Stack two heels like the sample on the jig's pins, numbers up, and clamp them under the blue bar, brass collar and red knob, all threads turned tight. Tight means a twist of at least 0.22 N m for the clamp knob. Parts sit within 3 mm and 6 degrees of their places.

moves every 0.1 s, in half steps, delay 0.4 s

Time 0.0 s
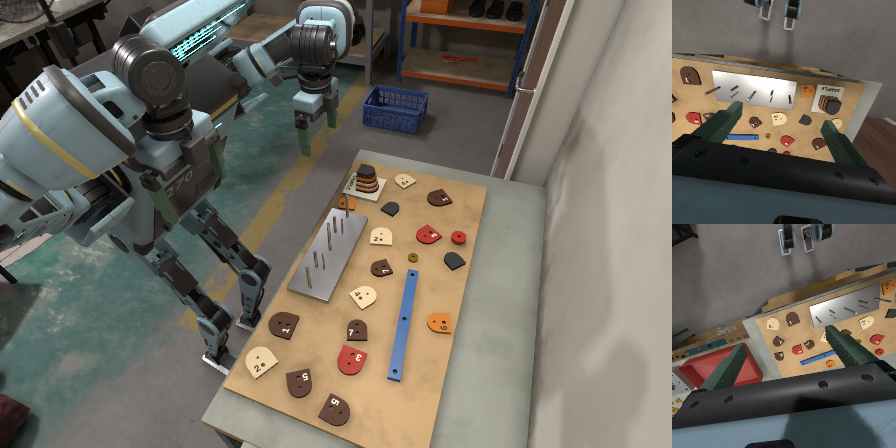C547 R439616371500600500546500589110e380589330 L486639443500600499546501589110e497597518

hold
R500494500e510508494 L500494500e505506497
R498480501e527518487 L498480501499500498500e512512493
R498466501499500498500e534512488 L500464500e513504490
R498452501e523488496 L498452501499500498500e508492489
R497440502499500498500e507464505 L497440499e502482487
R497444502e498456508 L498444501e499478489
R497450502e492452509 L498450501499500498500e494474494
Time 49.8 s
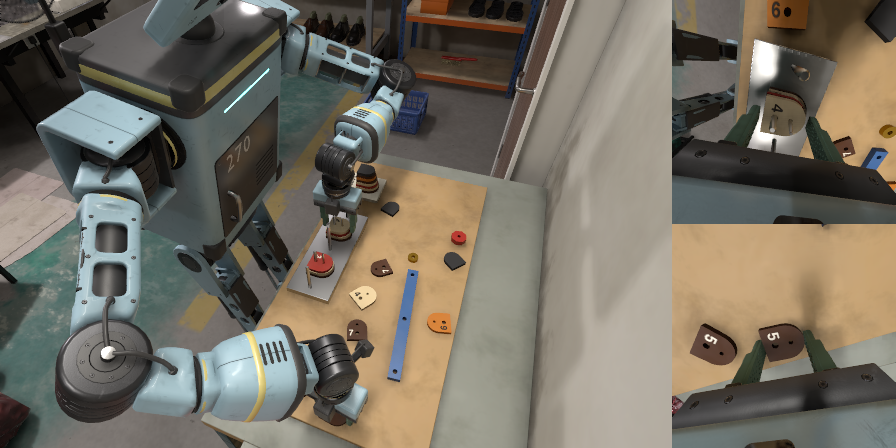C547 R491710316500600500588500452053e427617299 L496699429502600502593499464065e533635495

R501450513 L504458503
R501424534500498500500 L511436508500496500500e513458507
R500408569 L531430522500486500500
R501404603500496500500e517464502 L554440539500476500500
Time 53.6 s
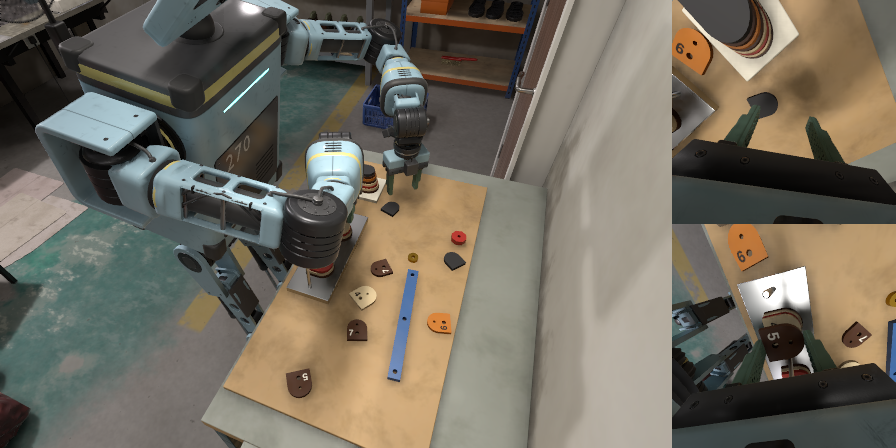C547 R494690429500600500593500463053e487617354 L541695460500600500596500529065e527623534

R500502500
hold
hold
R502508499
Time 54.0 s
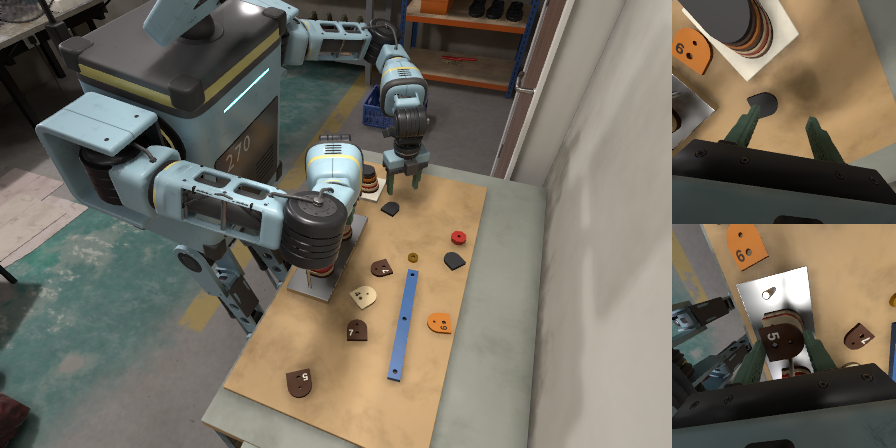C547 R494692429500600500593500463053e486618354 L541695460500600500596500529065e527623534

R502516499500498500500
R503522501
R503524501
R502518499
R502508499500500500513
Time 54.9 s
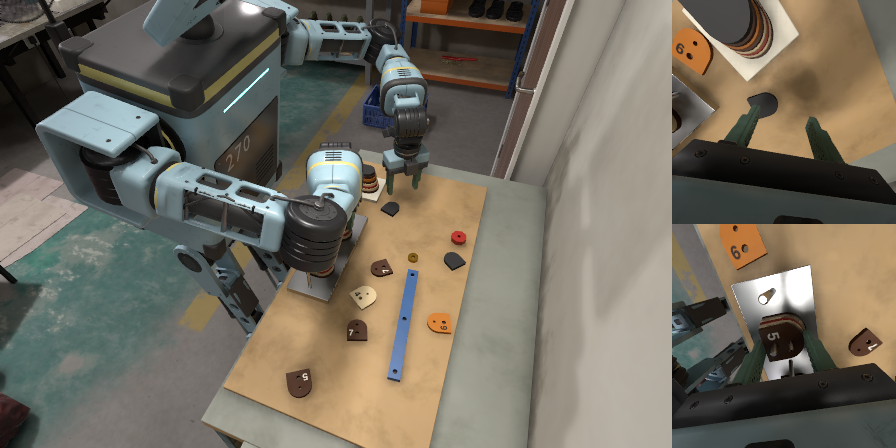C547 R494697429500600500593500464053e486621355 L541695460500600500596500529065e527623534

R500490500 L500490500
R500476500 L498478501500502500500
R502446495500498500500 L486454512500506500500
R503422485500492500500 L466436526500512500493
R511416459500476500500 L435440539500522500500
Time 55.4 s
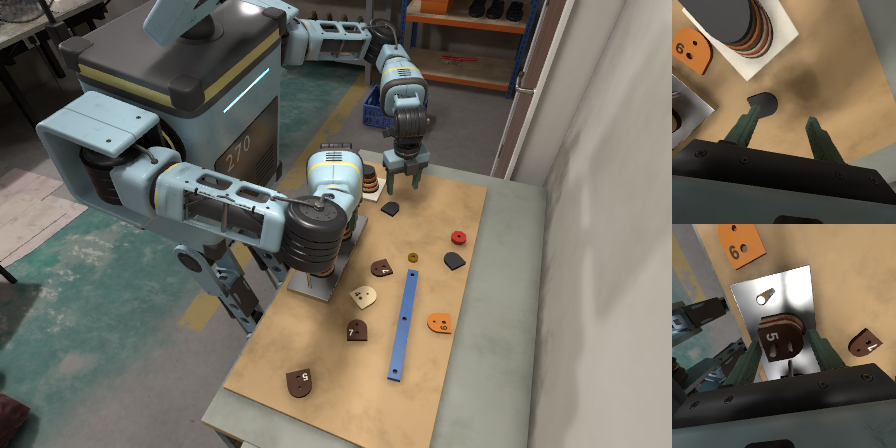C547 R495697429500600500593500464066e486622355 L541695460500600500596500529065e527623534

R518430435498460501500 L407464543500534500500
R525456415498450501500 L393488526500540500500
R528484406500444500500 L390510500501540502500
R529516401500444500500 L396538474501536502500e521532456
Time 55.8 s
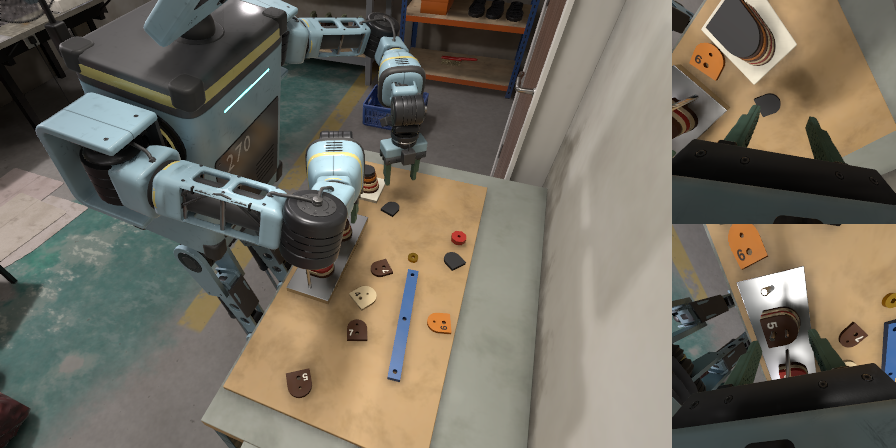C547 R495687428500600501594500466066e486615353 L537686463500600500597500524062e525619538

R529538401500442500500 L409558457500532500500
R529562401498442501500e460516445 L441570464500522500500
R529578408500444500500e464522456 L473570481501510502500
R524582424500454500500 L492552493
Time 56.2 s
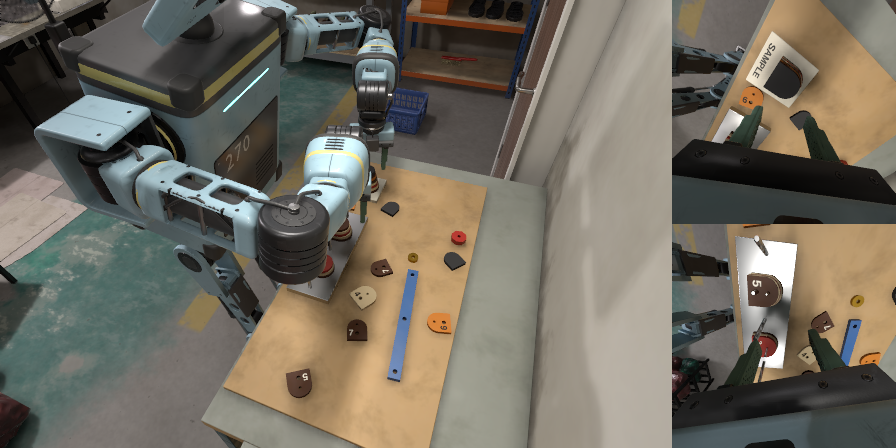C547 R500677411500600500600500500066e480607338 L516682468501600500600499497058e522619544

R518578442499466498500 L497530499
R509556467499480498500 L500512500
R503532489
R502510499
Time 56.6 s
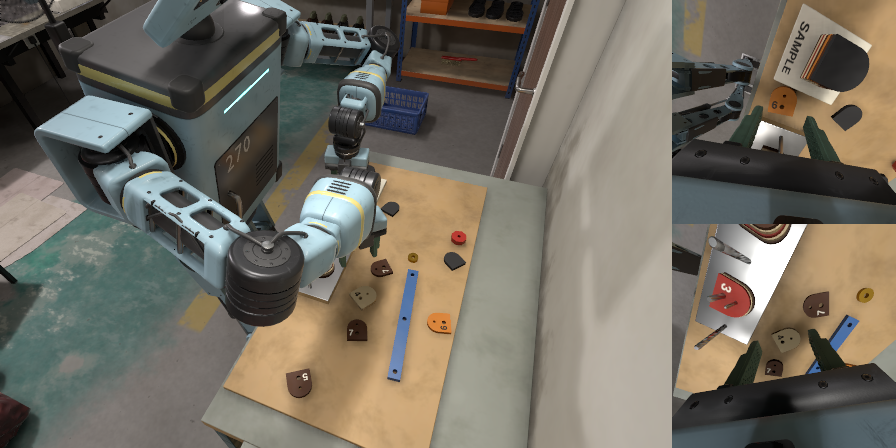C547 R505687392499600500593501537066e471610325 L503695461501600501598499481058e526629533

hold
hold
hold
hold
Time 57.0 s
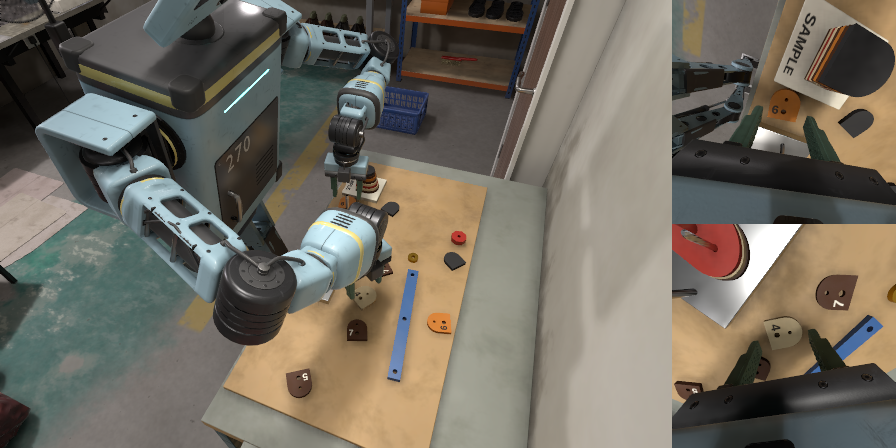C547 R508701382500600500583500556066e468616323 L502700461500600501598500481058e525631533

R500506500
R500514500
R502524499500502500500
R503530498
R502530499
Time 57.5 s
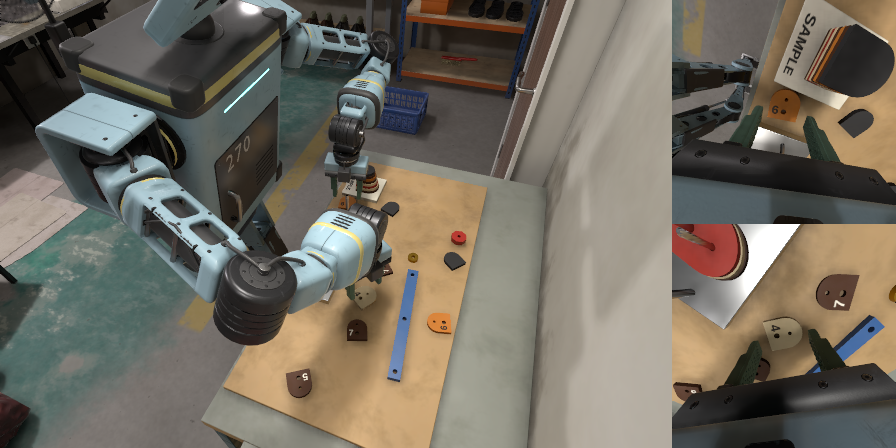C547 R508702382500600500583500556066e468616323 L502700461500600501598500481058e525631533

R500526500
R500516500
R500506500500500500480
hold
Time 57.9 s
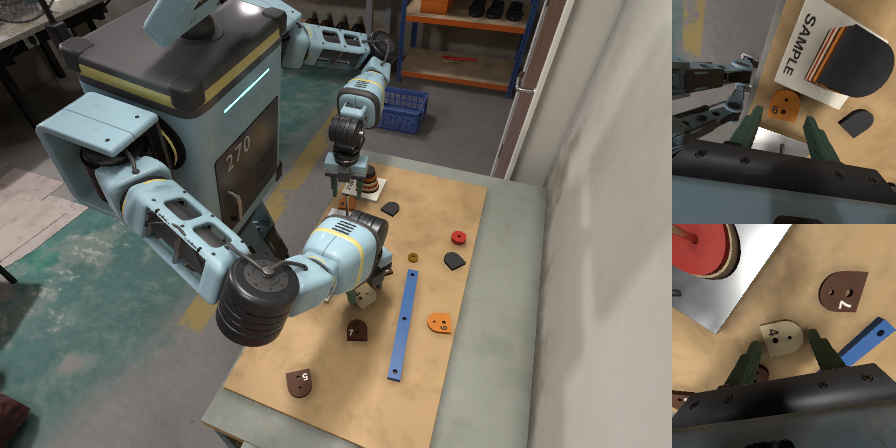C547 R509706382500600500584500555066e469619324 L502700461500600501598500481058e525631533

R500500500
hold
hold
R500492500
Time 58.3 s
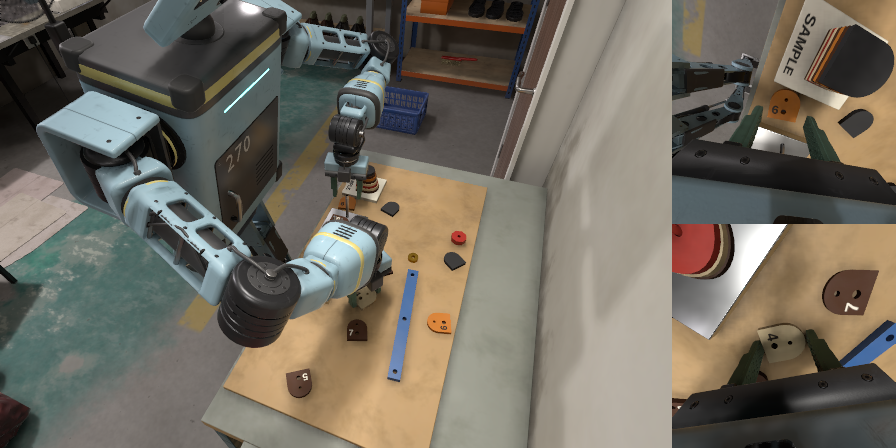C547 R509710382500600500584500555055e469621325 L502700461500600501598500481058e525631533

R498480501500502500500
R491454505500508500500
R480430514500520500500
R460418532500544500500
R437420547498566501500
R424438557499578503500e498516501
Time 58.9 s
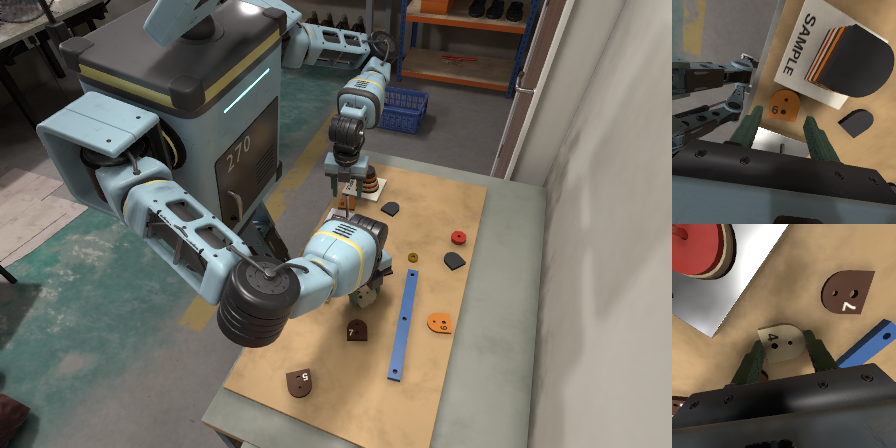C547 R509708382500600500584500554055e469620324 L502700461500600501598500481058e525631533

R420456559501584502500e490570506
R429478549500578500500e492580514
R443492541500564500500e502554520
R464504530500542500500
